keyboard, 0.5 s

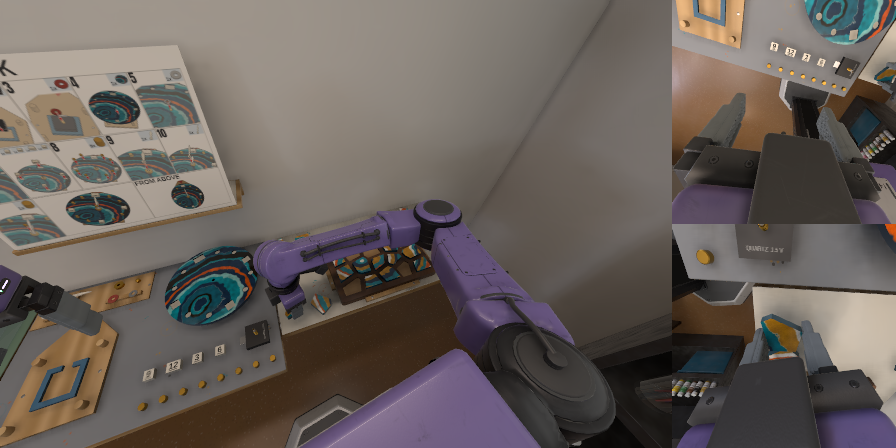R -114 578 253, 0 100 1, -55 -1 83, 44. L -388 320 93, 0 100 0, 90 0 43, 94. Base. Camera 632, 0 72 69, 100 0 0

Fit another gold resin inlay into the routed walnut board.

R> d88 r5 w34 e45 x9
